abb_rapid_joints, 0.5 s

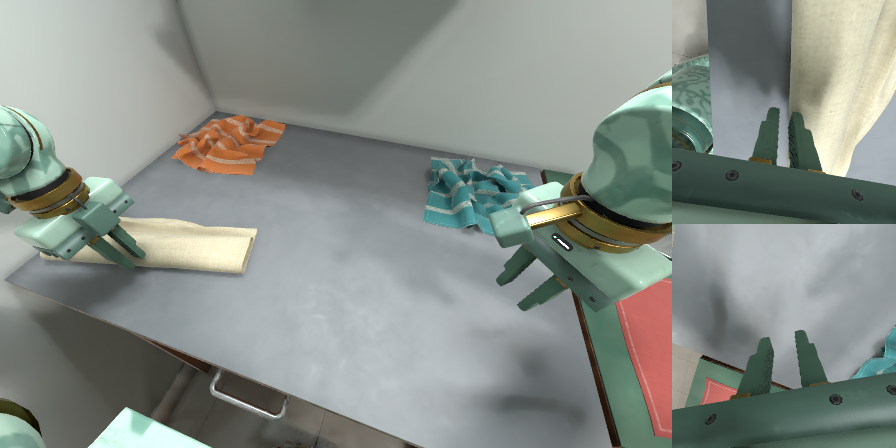R joints 111 41 -81 126 -122 121 -86, 432 -141 893, 0 0 -100, 77 64 -1, 24. L joints 91 106 -78 132 128 -96 -34, 344 414 825, -1 -16 -99, 100 2 -1, 12. Torso joints 163. Base. Head 18 50. Camera 224 24 1189, 61 20 -77, 31 -95 0
T_ROB_R: MoveAbsJ [111.1,40.6,-81.0,125.6,-122.5,121.0,-85.7], vmax, fine, tool0;
T_ROB_R: g_MoveTo 24.2;
T_ROB_L: MoveAbsJ [90.7,105.6,-77.9,131.7,128.2,-96.1,-34.4], vmax, fine, tool0;
T_ROB_L: g_MoveTo 11.8;
Set_torso [163.2];
Set_base [0.0,0.0,0.0];
Set_head [18.1,50.0];

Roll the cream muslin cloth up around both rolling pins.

T_ROB_L: MoveAbsJ [87.6,102.2,-73.4,133.7,124.1,-101.3,-15.9], vmax, fine, tool0;
Set_base [0.2,0.0,0.0];
